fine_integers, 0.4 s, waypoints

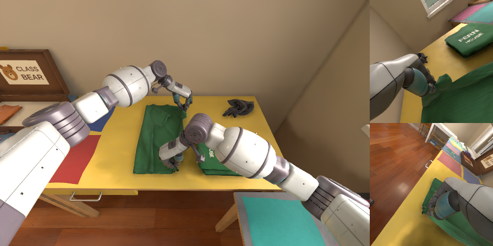R 526 51 786, 1 -8 -100, 0 100 -8, 0, tips 20 47 154, 27 66 155, 6 64 154. L 851 7 832, 0 -8 -100, 0 100 -8, 0, tips 21 -47 154, 30 -65 156, 7 -61 154. Base. Head 0 48. Camera 203 0 1422, 67 0 -74, 0 -100 0
52602,5057,78649,42,31331,-1214,0,1982,4746,15380,2690,6592,15502,554,6352,15439,85085,689,83168,58,-31370,1258,0,2133,-4746,15391,3032,-6520,15571,709,-6140,15437,0,0,0,15,8374

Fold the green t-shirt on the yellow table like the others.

52593,6461,79189,51,31307,-1840,0,2605,8443,13711,2903,4247,14430,668,5254,14862,85091,6453,84235,73,-31343,1854,0,2533,-8407,13708,2826,-3776,14278,693,-5094,14763,0,1,-2,38,8374
